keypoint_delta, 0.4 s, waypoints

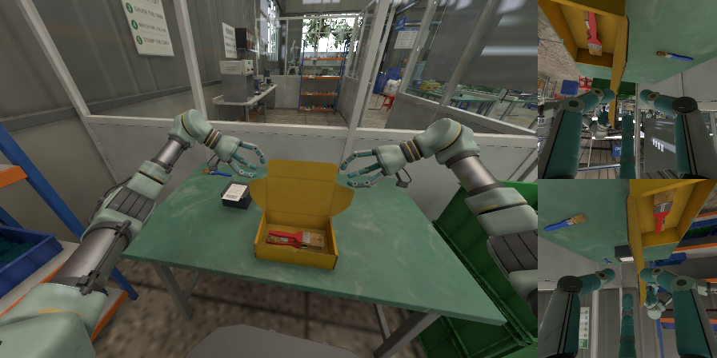R 261 301 495, -73 62 28, -62 -43 -65, 42, tips 0 -29 147, 25 14 146, -25 15 147. L -45 300 545, 79 62 4, -38 44 82, 42, tips 0 29 147, 25 -14 146, -26 -15 147. Base. Camera 560, 0 54 84, 100 0 0

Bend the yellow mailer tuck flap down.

R471500502503501502497497496t500500500i500500500m500500500 L527500494503498497499502504t500500500i500500500m500500500 B500499500
